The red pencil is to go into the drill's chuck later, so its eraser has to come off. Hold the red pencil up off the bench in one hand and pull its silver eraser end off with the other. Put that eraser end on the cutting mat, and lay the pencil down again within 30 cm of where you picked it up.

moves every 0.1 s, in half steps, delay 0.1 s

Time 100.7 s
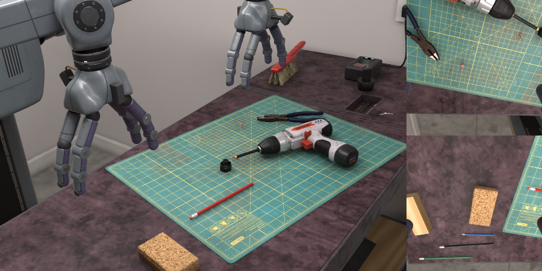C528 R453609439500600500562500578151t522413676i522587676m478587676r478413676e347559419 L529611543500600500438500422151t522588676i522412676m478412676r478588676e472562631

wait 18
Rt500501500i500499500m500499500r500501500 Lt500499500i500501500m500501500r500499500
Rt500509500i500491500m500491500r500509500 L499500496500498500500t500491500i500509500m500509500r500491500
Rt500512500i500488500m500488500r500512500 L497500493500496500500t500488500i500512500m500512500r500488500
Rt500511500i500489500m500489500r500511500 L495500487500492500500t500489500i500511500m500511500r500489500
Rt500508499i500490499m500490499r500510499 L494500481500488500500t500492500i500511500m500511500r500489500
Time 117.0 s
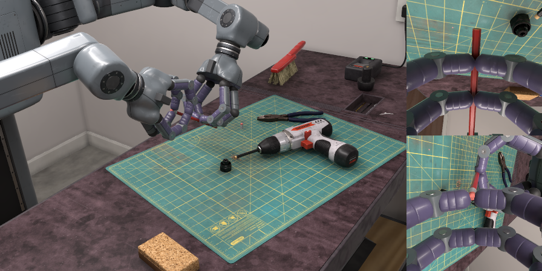C528 R483618499549563561539422549002t522488656i522509657m478507654r478493654e350583417 L493637520464582455577500437000t522509656i522491656m478490656r478509656e467576643

R492500489519500484500i500479484e466536494
R495496495506498497500e489508498 Lm500523482
R498492498488498510500e514472501
R500490502479500518500e532452506
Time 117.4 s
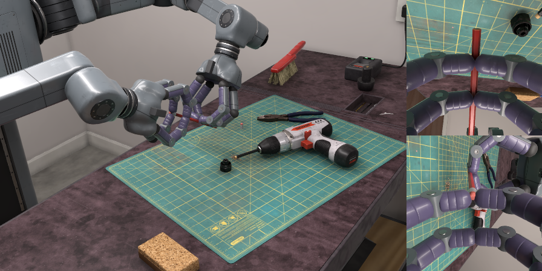C528 R482619498554552567532414540002t522489656i522509657m478507654r478493654e345589416 L493637519464582456577500437000t522509655i522491656m478490657r478509656e467576642

R500490500479500516500
R497494494494500503500
R492498491515500491500
R492502489523498483500
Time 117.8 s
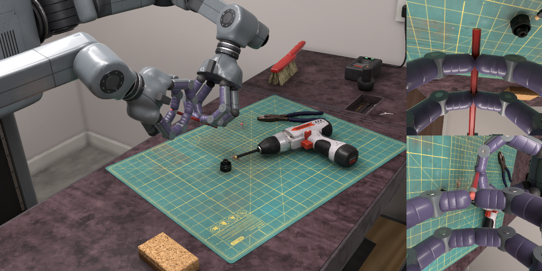C528 R483618499549563560539422549002t522489656i522509657m478507654r478493654e350582417 L493637520464582455577500437000t522509656i522491656m478490656r478509656e467576643

R494500489519498484500
R495496495504500497500
R498492498488500510500
hold
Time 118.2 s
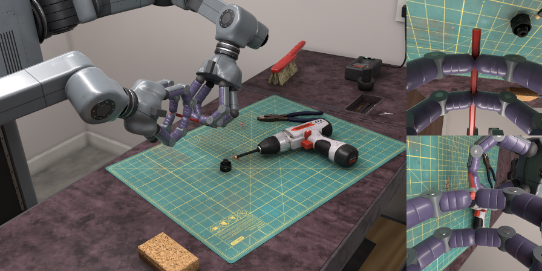C528 R482619498554552567532414540001t522489656i522509657m478507654r478493654e345589416 L493637519464582456577500437000t522509655i522491656m478490656r478509656e467575642

hold
R495496493498500502500
hold
hold
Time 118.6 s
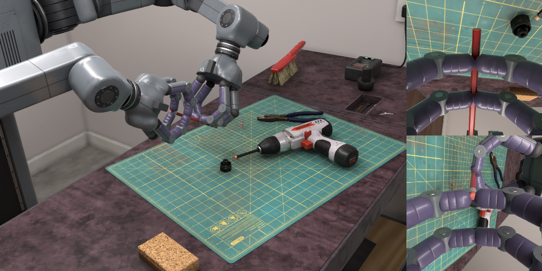C528 R483618498552557564536418544002t522489656i522509657m478507654r478493654e347586417 L493637520464582455577500437000t522509655i522491656m478490656r478509656e467575642

R498492498491498508500
R500490498484498513500e521462504
R497494494497498505500 Lt500487491m500524482r500478485
R495498493513500492500
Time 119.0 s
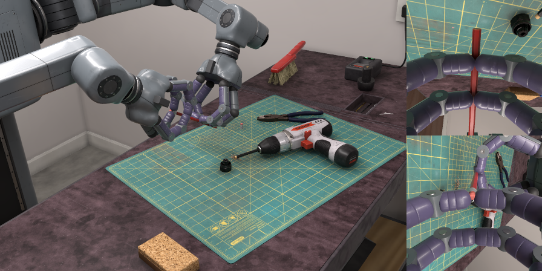C528 R483618498549563560539422549002t522489656i522509657m478507654r478493654e350582417 L493637519464582455577500437000t522509656i522491656m478490656r478509656e467575642

R492502489521500484500
R492500489521500484500
R495496493504498497500
R498492498486498511500t500511493i500479483
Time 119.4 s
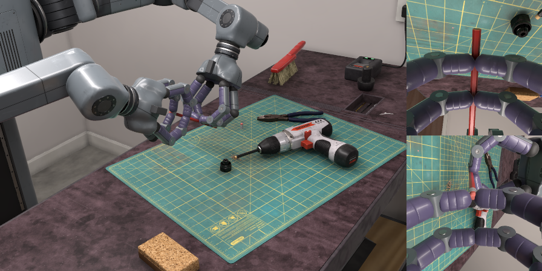C528 R482619498554551567532414539001t522489656i522509657m478507654r478493654e345589416 L493637519464582456577500437000t522509655i522491656m478490656r478509656e467575642

R500488502479500518500
R500490500481500516500e527454505
R495494495496500503500
R492498491515498491500
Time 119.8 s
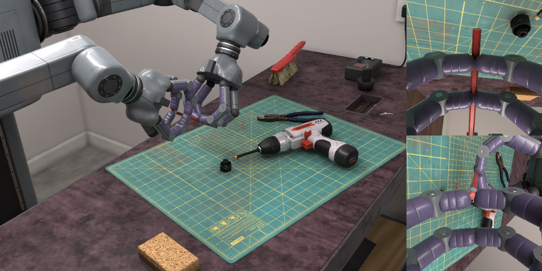C528 R483618498549563560540423550002t522488656i522509657m478507654r478493654e350582417 L493637520464582455577500437000t522509656i522491656m478490656r478509656e467576642

R492500489521498484500
R494500489519500484500
R495496495504500497500
R498492498488498510500
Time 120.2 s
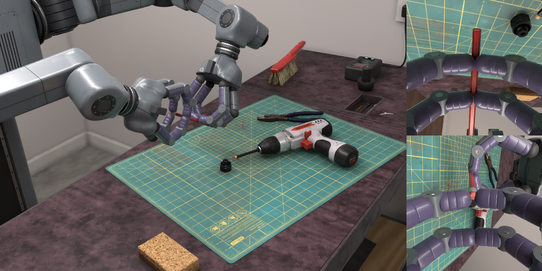C528 R482618498554551567532414540001t522489656i522509657m478507654r478493654e345589416 L493637519464582456577500437000t522509655i522491656m478490657r478509656e467576642

R498492498490498510500
R497494496497500505500
hold
hold
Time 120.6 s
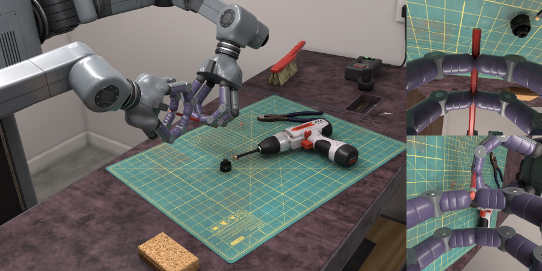C528 R483618498551557564536418544001t522489656i522509657m478507654r478493654e347586417 L493637520464582455577500437000t522509656i522491656m478490657r478509656e467576642

R495492495489498508500i500478482
R497490496482498514500
R497492496496500503500e504484501
R495498493514500489500
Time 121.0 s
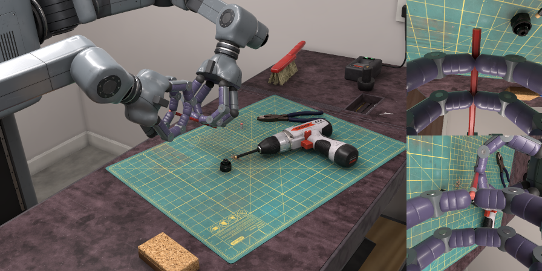C528 R482618498548564560539423550002t522489656i522509657m478507654r478493654e350582417 L493637519464582455577500437000t522509656i522491656m478490656r478509656e467576642

R492500487521500484500
R492498487520498486500
R495496493504498497500
R498492498488500510500
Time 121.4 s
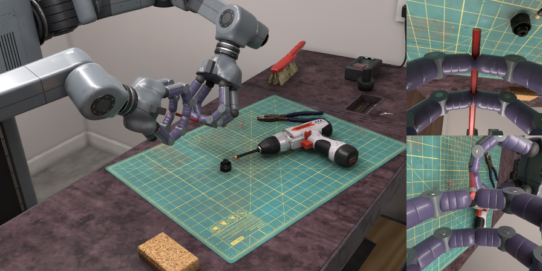C528 R482618497554551567532414540001t522489656i522509658m478507654r478493654e345588416 L493637519464582456577500437000t522509655i522491656m478490657r478509656e467576642

R500488500479500518500
R498488498481498518500
R495492495497498505500
R494498489512500490500e474516493
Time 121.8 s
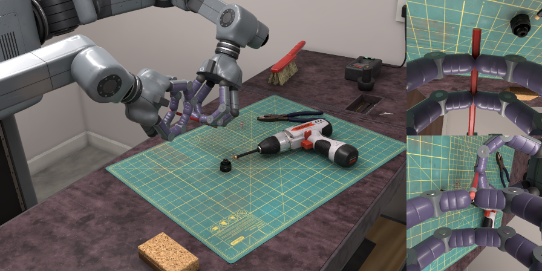C528 R482618498548563560540423550002t522489656i522509658m478507654r478493654e350582417 L493637520464582455577500437000t522509656i522491656m478490656r478509656e467576642

R492500489521500484500
R492500489521498484500
R495496493506498497500
R497492496488500510500
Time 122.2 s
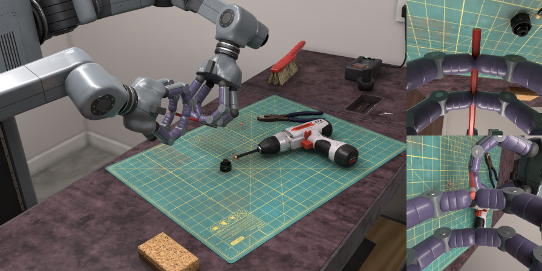C528 R482618497554551567532414540001t522489656i522509658m478507654r478493654e345588416 L493637519464582456577500437000t522509655i522491656m478490657r478509656e467576642

R498490498488500510500
hold
R495494493 Lt500488492i500522483m500524480r500479485
hold
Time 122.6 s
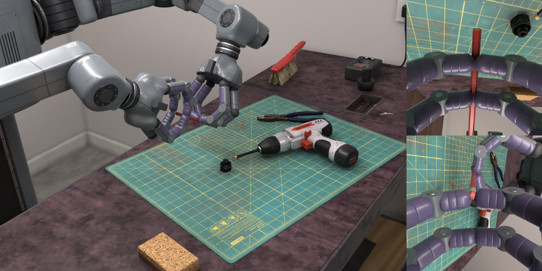C528 R482618498552557564536418545001t522489656i522509658m478507654r478493654e347585416 L493637520464582455577500437000t522509656i522491656m478490657r478509656e467576642

R497494493498498502500
R497492496489498508500t500511493i500478480
R498490498484498513500
R497492496496500503500
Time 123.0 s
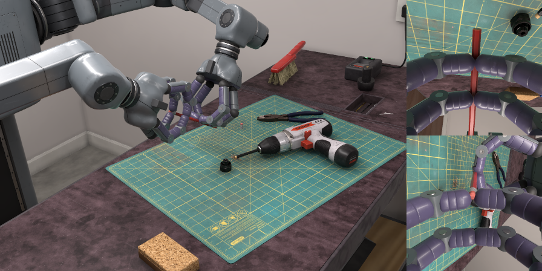C528 R482618498550560562538420547001t522489656i522509658m478507654r478493654e348583417 L493637519464582455577500437000t522509656i522491656m478490656r478509656e467576642

R494498491514500489500e477520494
R490502488523498483500
R492500487521498484500
R495496493504500497500
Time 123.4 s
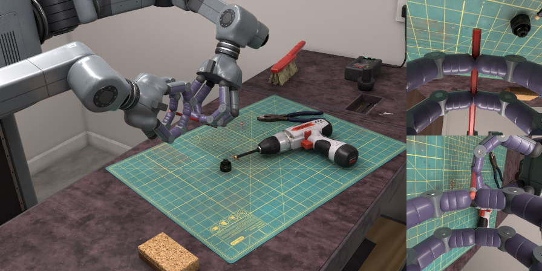C528 R482618498553554565534416542001t522489656i522509658m478507654r478493654e346586416 L493637519464582455577500437000t522509655i522491656m478490656r478509656e467576642

R498490498486500513500
R500488500479498518500
R500490498481498516500
R495494493497500505500
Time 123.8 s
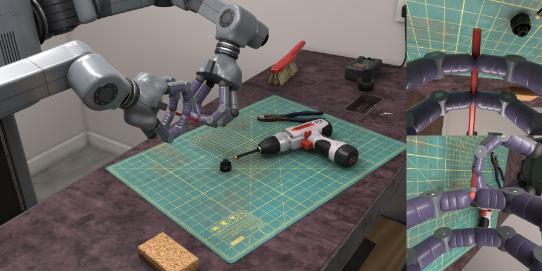C528 R482618498550560562537420547001t522489656i522509658m478507654r478493654e348584417 L493637520464582455577500437000t522509655i522491656m478490656r478509656e467576642

R492498489513500492500e474516493
R492500489521498484500e466534492
R492498489521498484500
R495496493504500497500
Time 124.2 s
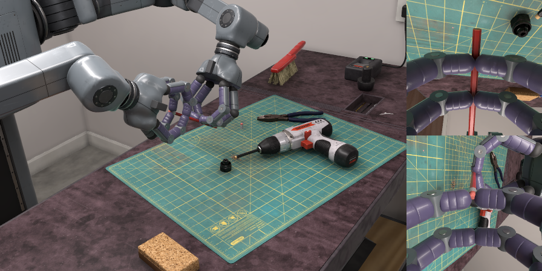C528 R482618498552555565534416543001t522489656i522509658m478507654r478493654e346586416 L493637519464582456577500437000t522509655i522491656m478490656r478509656e467576642

R497492496488500510500
R498492498488498510500
R497494496
hold
